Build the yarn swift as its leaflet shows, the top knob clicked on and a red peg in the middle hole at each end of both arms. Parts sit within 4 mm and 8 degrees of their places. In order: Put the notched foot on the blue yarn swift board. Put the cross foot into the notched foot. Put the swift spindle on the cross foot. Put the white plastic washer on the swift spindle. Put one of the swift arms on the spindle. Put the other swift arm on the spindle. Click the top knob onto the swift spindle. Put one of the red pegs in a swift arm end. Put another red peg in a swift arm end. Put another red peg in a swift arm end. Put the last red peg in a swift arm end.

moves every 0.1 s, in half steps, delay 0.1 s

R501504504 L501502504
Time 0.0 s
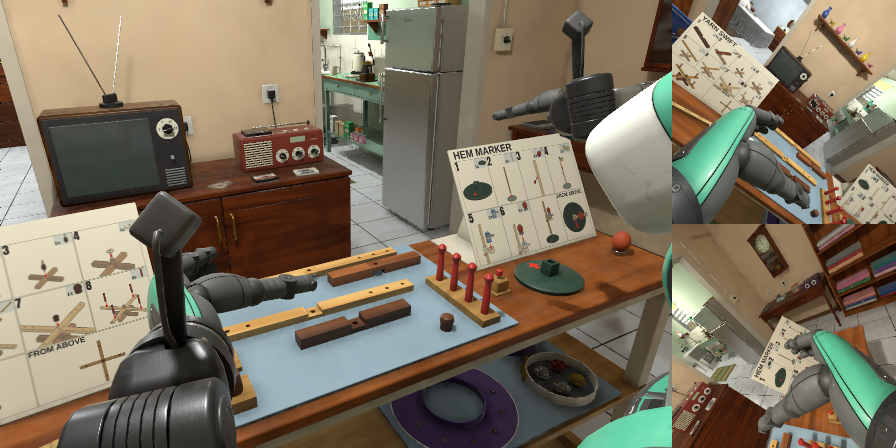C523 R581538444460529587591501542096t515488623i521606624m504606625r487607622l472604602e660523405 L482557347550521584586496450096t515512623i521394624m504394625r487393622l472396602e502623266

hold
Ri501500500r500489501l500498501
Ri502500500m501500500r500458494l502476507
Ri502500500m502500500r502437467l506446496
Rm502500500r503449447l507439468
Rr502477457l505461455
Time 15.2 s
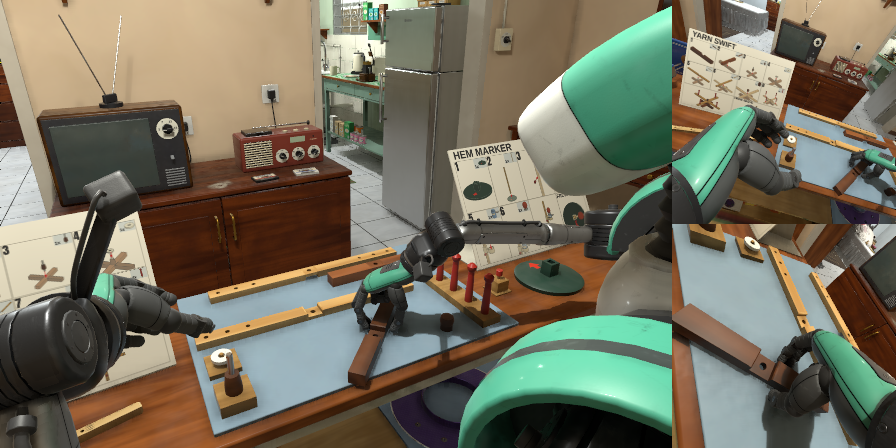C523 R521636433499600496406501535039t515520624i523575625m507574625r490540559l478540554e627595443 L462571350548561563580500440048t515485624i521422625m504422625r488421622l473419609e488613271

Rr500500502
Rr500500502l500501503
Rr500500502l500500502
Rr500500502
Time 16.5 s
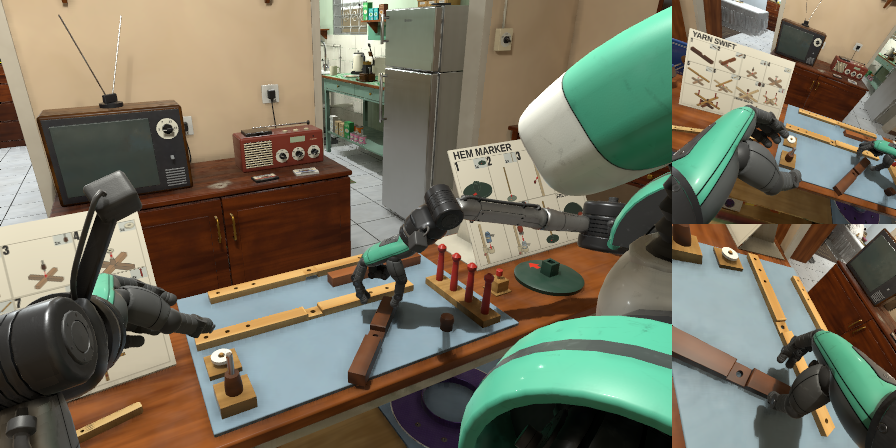C523 R521624440499600497410501543043t515518624i524575625m506576625r490540566l478539559e625592445 L462571350548561563580500440048t515485624i521422625m504422625r488421622l473419609e488613271

R486494594502540499500
R487494595502540499500
R487494595502540499500e480488507
R487494595503540498500
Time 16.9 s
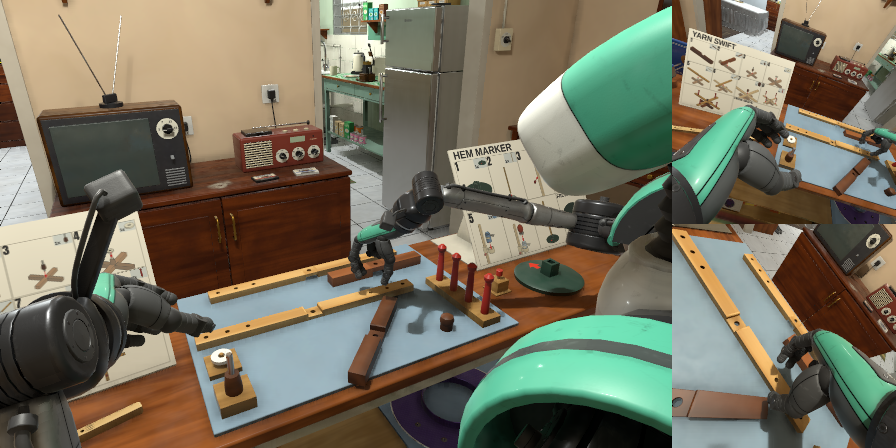C523 R519622458500600497425502566043t515518624i524575625m506576625r490540566l478539559e620592446 L462571351548561563580500440048t515485624i521422625m504422625r488421622l473419609e488613271

R487494595503540498500
R487496593504538499500
R489502581503534500500
R490512566503528500500
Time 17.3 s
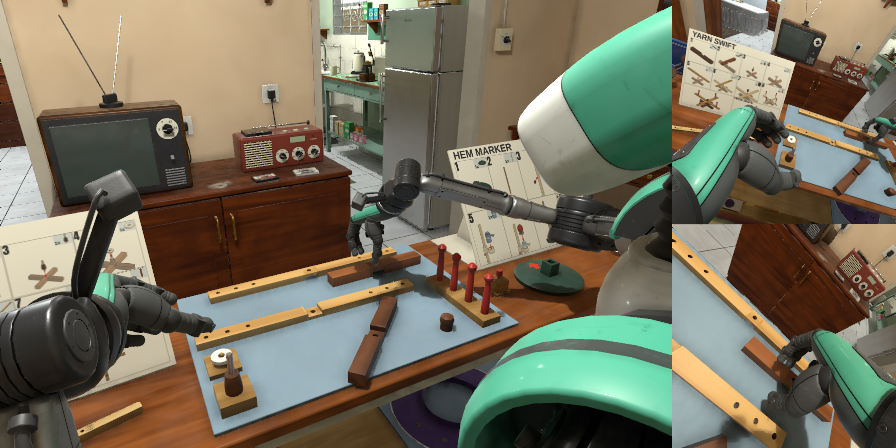C523 R517620477500600498446502584043t515518624i524575625m506576625r490540566l478539559e611591447 L462571351548561563580500440048t515485624i521422625m504422625r488421622l473419609e488613271

R493522542503516500500
R495528521502506499500
R497522507502502499500
hold
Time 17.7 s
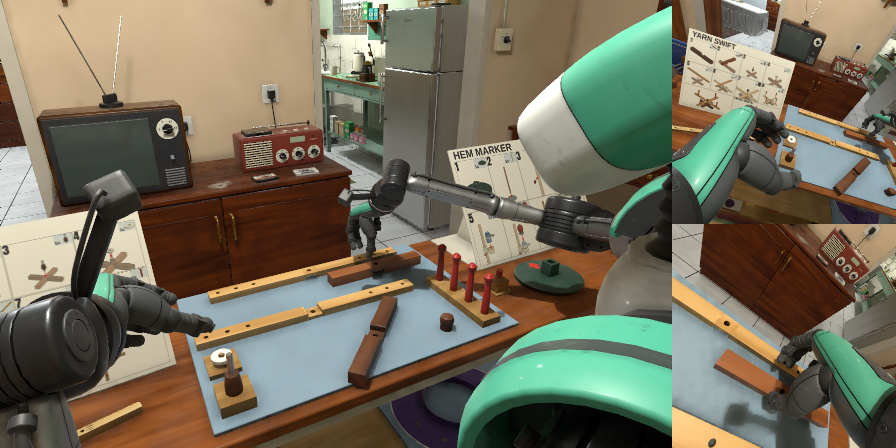C523 R516624486501600499457501590043t515518624i524575625m506576625r490540566l478539559e607591446 L462571351548561563580500440048t515485624i521422625m504422625r488421622l473419609e488613271

hold
hold
R497514502
R497528502
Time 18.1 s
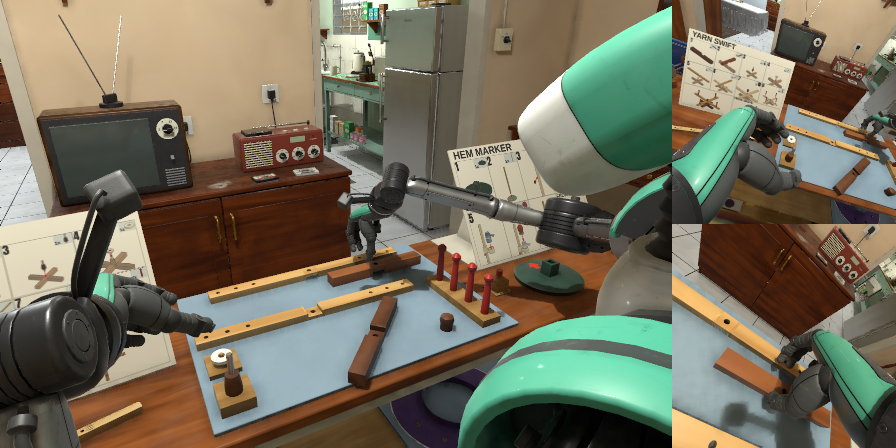C523 R516625486501600500458501591043t515518624i524575625m506576625r490540566l478539559e607591446 L462571350548561563580500440048t515485624i521422625m504422625r488421622l473419609e488613271

R497542502501500502500
R498548501t500503500i500498500m500498500
R498544501t500505500i499498500
R498534501t501515497i499493499m500493498r500501498l501501498
